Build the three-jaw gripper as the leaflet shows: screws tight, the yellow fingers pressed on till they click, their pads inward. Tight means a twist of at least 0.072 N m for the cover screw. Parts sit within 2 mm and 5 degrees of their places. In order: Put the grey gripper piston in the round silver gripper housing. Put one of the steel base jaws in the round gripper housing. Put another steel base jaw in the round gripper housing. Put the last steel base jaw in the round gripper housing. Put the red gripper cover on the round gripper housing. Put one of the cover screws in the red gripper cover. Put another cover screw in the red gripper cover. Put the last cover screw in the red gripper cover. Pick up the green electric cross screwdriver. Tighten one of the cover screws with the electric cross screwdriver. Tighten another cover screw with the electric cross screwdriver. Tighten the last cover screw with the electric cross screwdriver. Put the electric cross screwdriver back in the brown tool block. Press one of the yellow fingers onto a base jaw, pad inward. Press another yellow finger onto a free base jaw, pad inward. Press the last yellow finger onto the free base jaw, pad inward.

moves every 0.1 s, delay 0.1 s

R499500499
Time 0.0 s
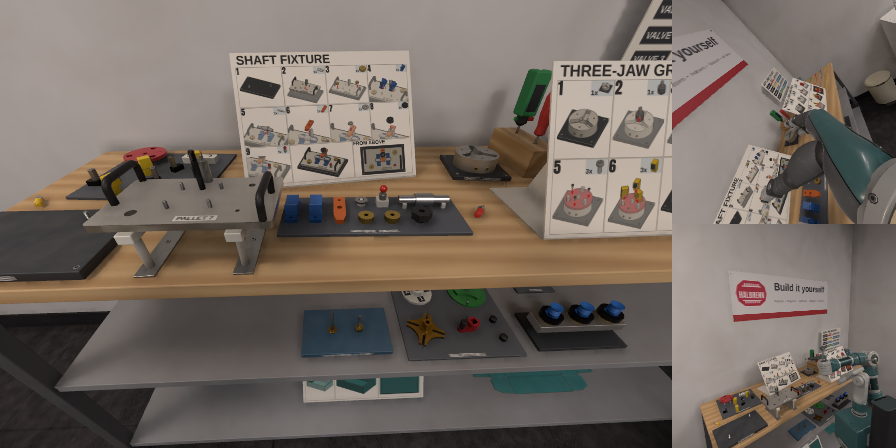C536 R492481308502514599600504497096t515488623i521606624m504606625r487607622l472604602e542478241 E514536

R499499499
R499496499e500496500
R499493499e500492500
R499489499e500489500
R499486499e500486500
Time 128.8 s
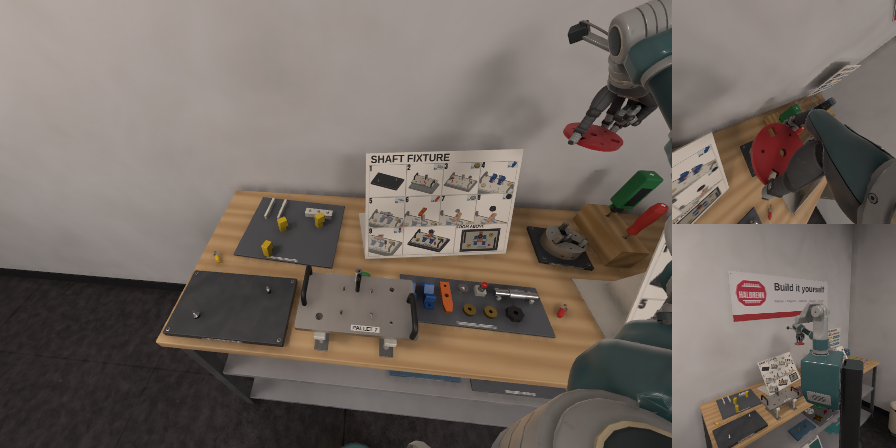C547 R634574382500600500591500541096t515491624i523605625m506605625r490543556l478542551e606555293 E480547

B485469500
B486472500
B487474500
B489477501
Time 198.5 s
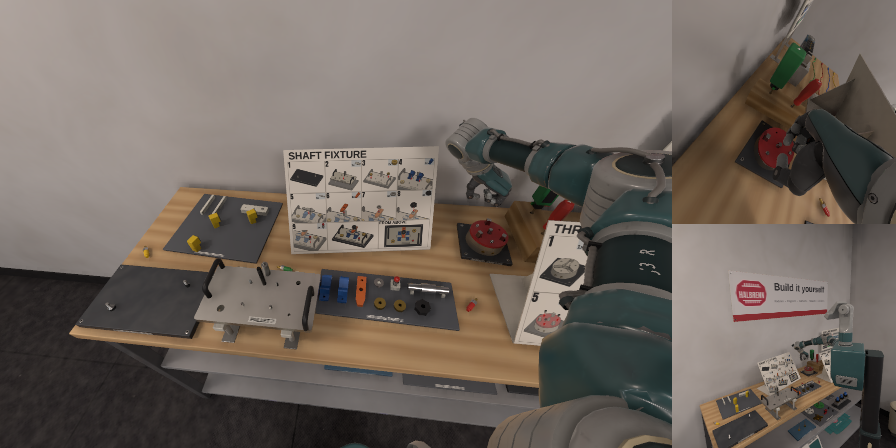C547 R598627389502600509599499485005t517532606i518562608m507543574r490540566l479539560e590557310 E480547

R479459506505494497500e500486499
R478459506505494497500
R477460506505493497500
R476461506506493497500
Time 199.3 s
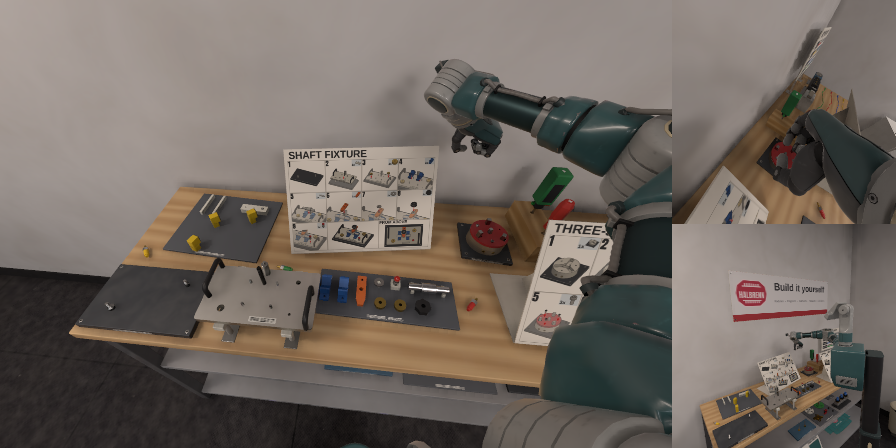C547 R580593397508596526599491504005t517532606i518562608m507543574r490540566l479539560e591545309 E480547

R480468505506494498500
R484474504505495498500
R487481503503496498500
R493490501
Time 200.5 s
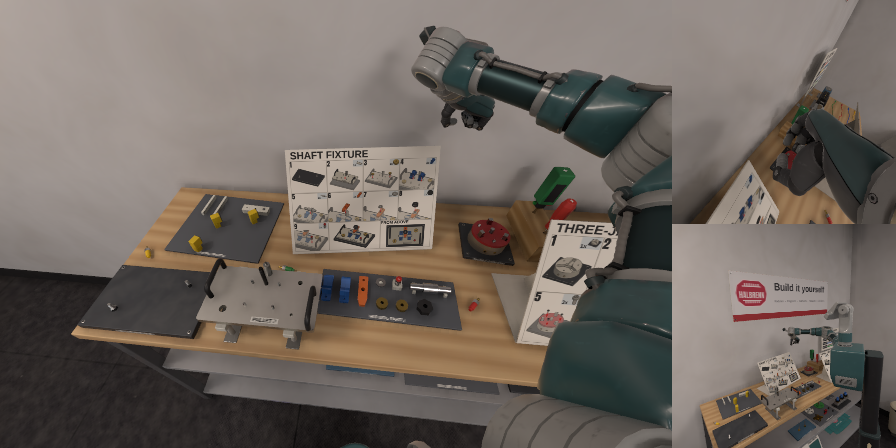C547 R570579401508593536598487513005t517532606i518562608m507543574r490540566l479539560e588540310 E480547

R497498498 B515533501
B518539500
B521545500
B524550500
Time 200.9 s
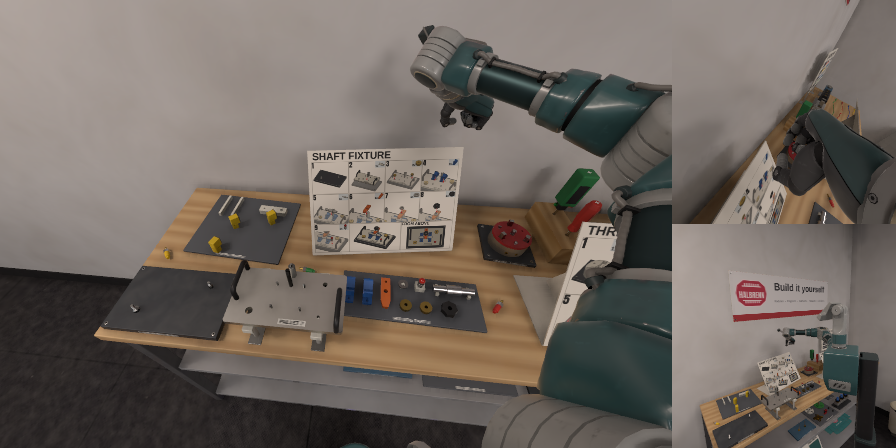C547 R570579400508593535598487513005t517532606i518562608m507543574r490540566l479539560e588540310 E480547

B526555500
B528558500
B529562500
B530564501
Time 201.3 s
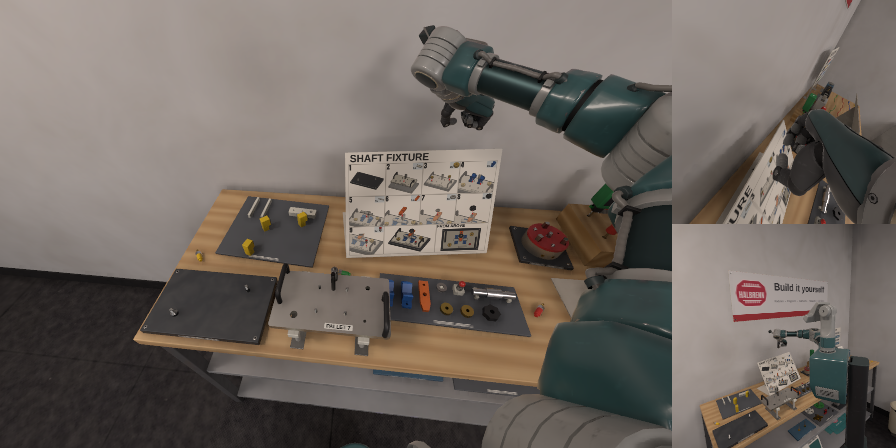C547 R571579401508593535598487513005t517532606i518562608m507543574r490540566l479539560e592540310 E480547

B531565501
B532566500
B531566500
B530565500
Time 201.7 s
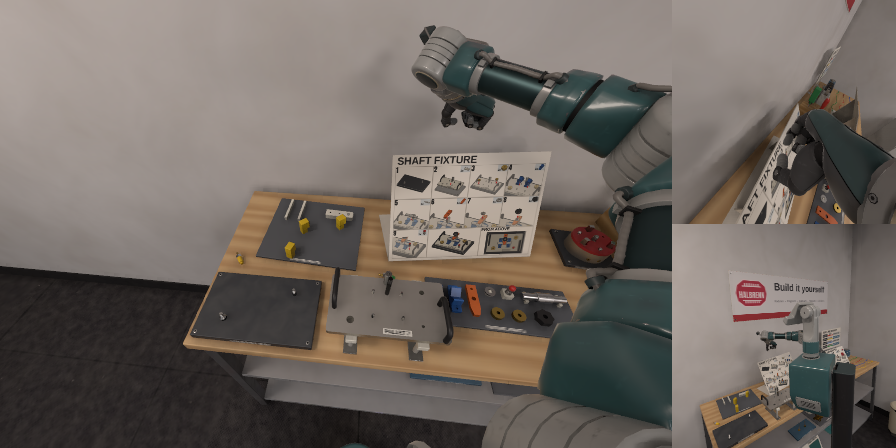C547 R571579401508593535598487513005t517532606i518562608m507543574r490540566l479539560e592540310 E480547

B529562501
B529559500
B527556500
B524551500
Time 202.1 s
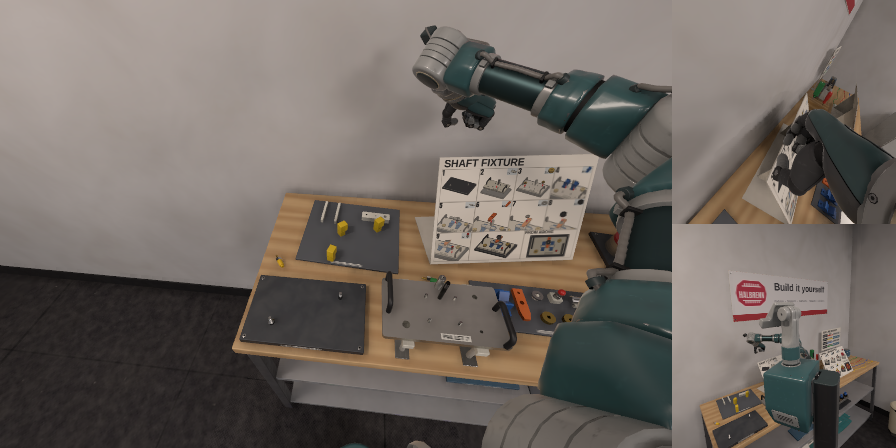C547 R571579400508593536598487513005t517532606i518562608m507543574r490540566l479539560e592540310 E480547

B522546500
B519540500
B516535500
B513528500
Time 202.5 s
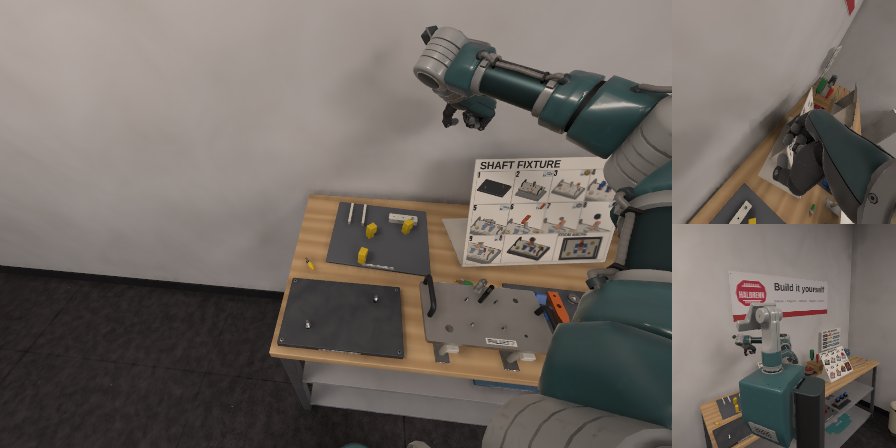C547 R572579400508593535598487513005t517532606i518562608m507543574r490540566l479539560e592540310 E480547

B510520500
B506513500
hold
hold
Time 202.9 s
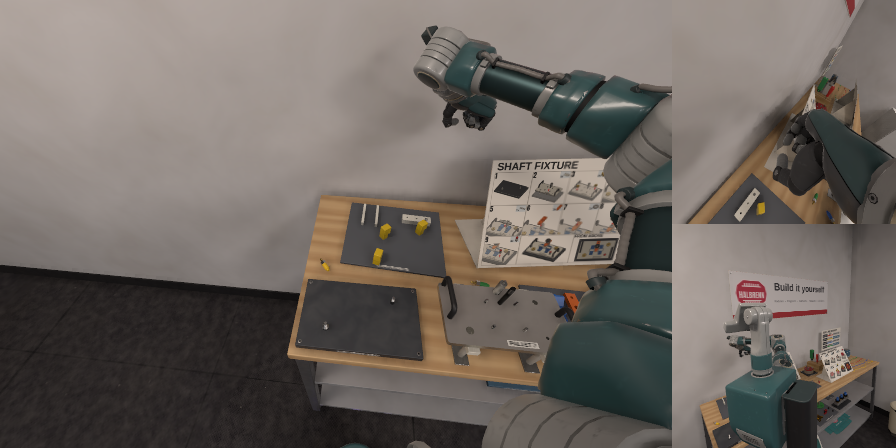C547 R572579400508593535598487513005t517532606i518561608m507543574r490540566l479539560e590540310 E480547

hold
hold
hold
hold
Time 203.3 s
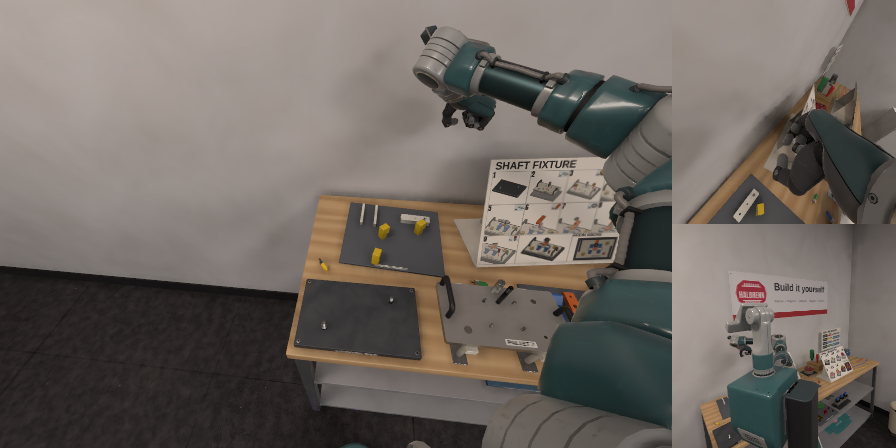C547 R571579400508593535598487513005t517532606i518562608m507543574r490540566l479539560e588540310 E480547

hold
hold
hold
R499507498499500500500
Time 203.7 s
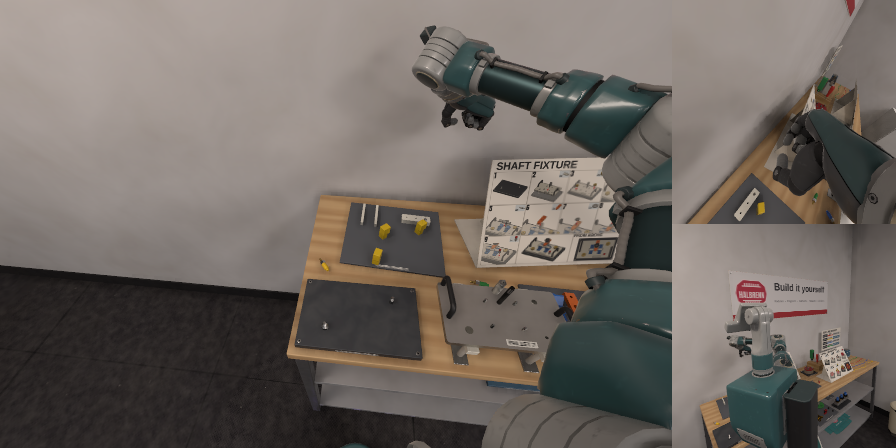C547 R571579400508593535598487513005t517532606i518562608m507543574r490540566l479539560e589540310 E480547

R499516499498500500500
R499524500497500501500
R499529500496500501500
R500537500495500501500
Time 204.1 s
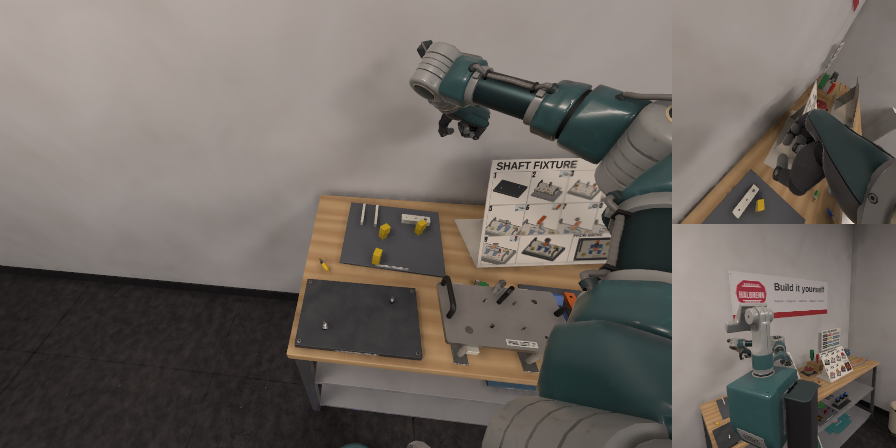C547 R571587401507594532598488514005t517532606i518562608m507543574r490540566l479539560e588542311 E480547

R500544500494500501500e493512507
R500547500494500501500e492512507
R499546500494500502500e490514509
R500547499494500502500e490518509
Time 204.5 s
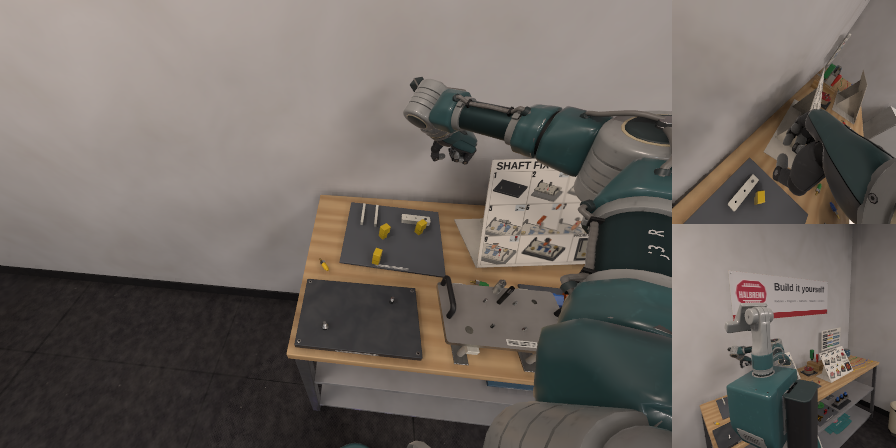C547 R571606401506597524599491515005t517532606i518562608m507543574r490540566l479539560e586547314 E480547

R500547500494500501500e487519510
R500548500494500501500e485519510
R499547500494500501500e482520510
R500547500494500502500e482524510
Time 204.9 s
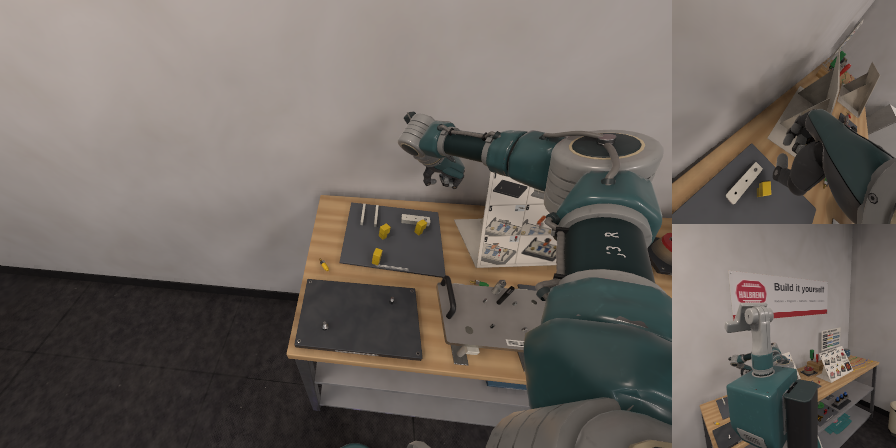C547 R571627401504599514599494515005t517532606i518562608m507543574r490540566l479539560e580554318 E480547

R500546500494500502500e480524509
R500545499495500501500
R499541500495500501500
R499533499496500501500
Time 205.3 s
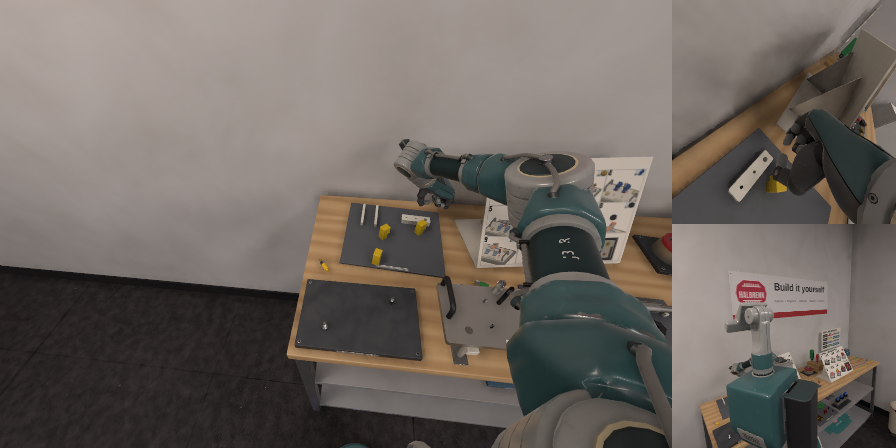C547 R572647401501600505599498515005t517532606i518562608m507543574r490540566l479539560e573564321 E480547

R500525499497500501500
R500517499498500500500
R500512498498500500500
R499506498
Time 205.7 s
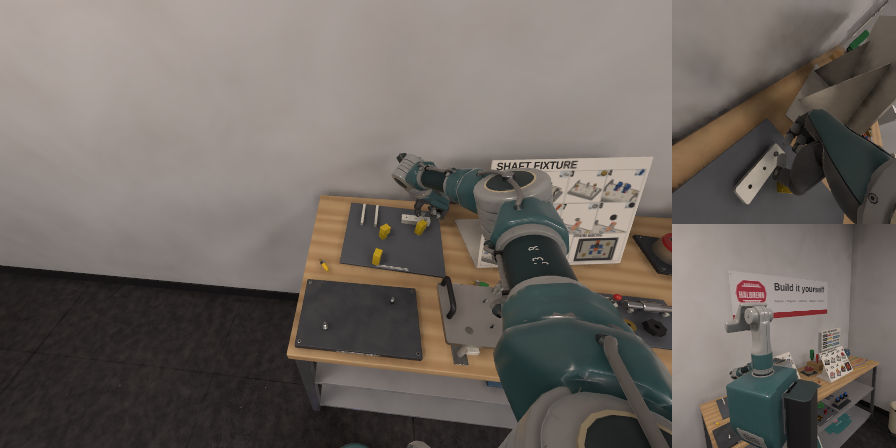C547 R572657402500600501599500515005t517532606i518562608m507543574r490540566l479539560e566572323 E480547

hold
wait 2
R499503498
R499507498
R499508498
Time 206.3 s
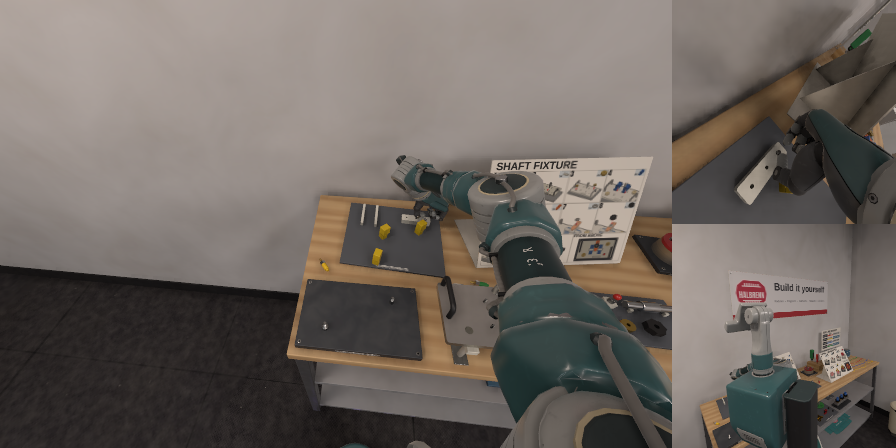C547 R572659402500600500599500515005t517532606i518562608m507543574r490540566l479539560e564574323 E480547

R500506498
R500503498
R500502498
R499501497
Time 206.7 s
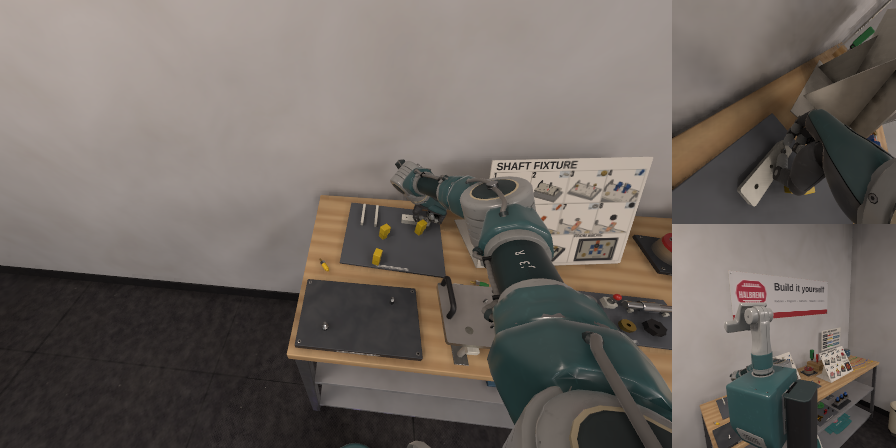C547 R572662402500600500599500515005t517532606i518562608m507543574r490540566l479539560e562576323 E480547

R499501497
R499502498
R499503498i500501501
hold
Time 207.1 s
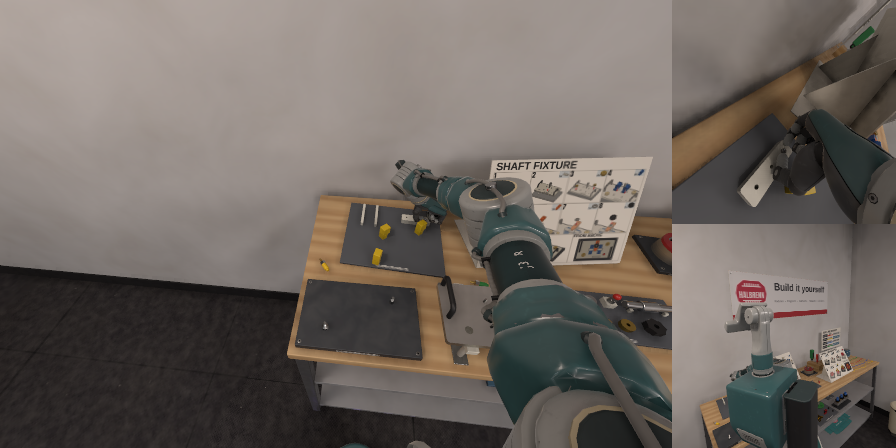C547 R572663402500600500599500515005t517532606i518561607m507543574r490540566l479539560e562577324 E480547

Rt501500501
Ri499501502
Rt501502501i500499502
Rt500505500i500496501
hold
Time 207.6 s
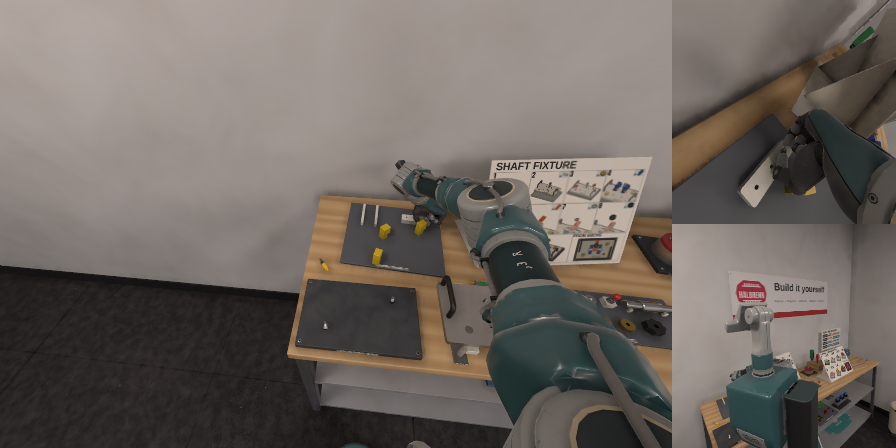C547 R572663402500600500599500515003t518534606i518560607m507543574r490540566l479539560e561577324 E480547

Ri501496501
R498502497t500497500i500496501
R498501497i500496501
Ri500496501
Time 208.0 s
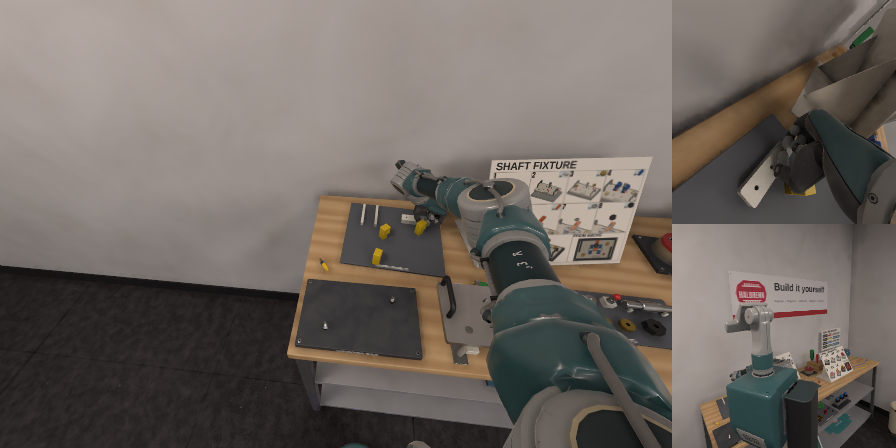C547 R572662402500600500599499515000t517535606i519556607m507543574r490540566l479539560e561577324 E480547

R498500497i500496501
Rt500501500i500500501
Rt500504499i500499499m500500499r500500499l500500499
R497500497t501506497i501497497m500500497r500500497l500500497
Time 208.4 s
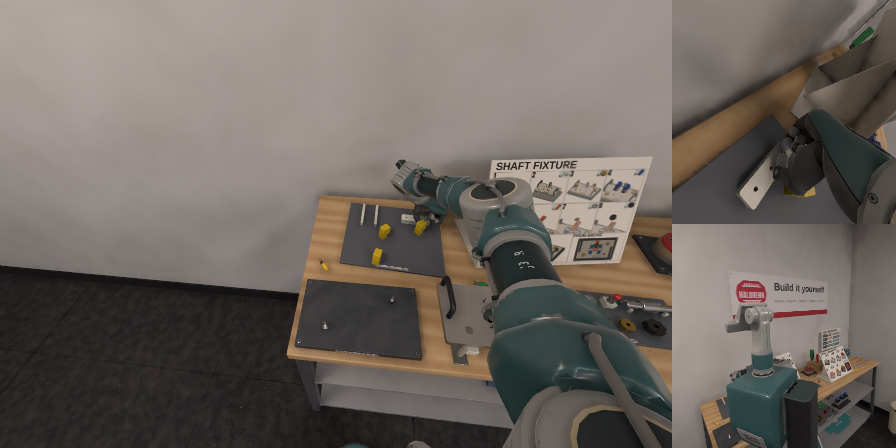C547 R572662402500600500599500515000t517534606i519554608m507543574r490540566l479539560e562577324 E480547

Ri501495497l501500497
Rt500506498i501493497m500500497r500500497
R498498498t500505498i501494497m500500497r500500497l501501497
Rm500500497
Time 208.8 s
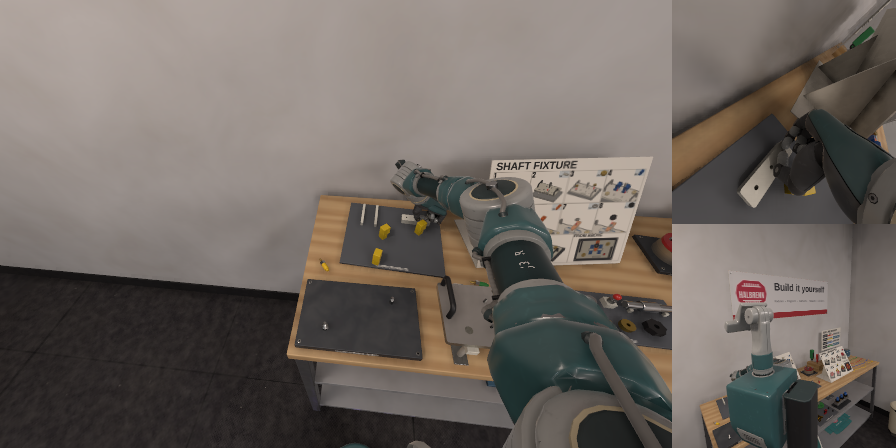C547 R572662402500600500599500515000t518535606i519554608m507544571r490540563l480539557e562576323 E480547

R498497497m500500497r500500497
R499495497m500500497r500500497l500500498
R500492498
R500491498i501493496m500500497r500501497l500500498
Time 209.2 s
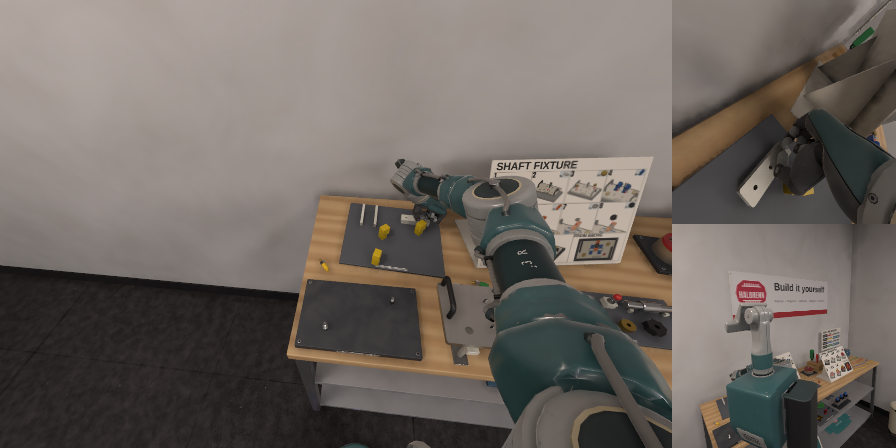C547 R571661402500600500599500515000t518535606i519554608m507544567r490540559l479540554e563576323 E480547

R500489498
R500488498m500500497l500501499e502492500
R499486498
R499485498m500501498r499501499l500501499
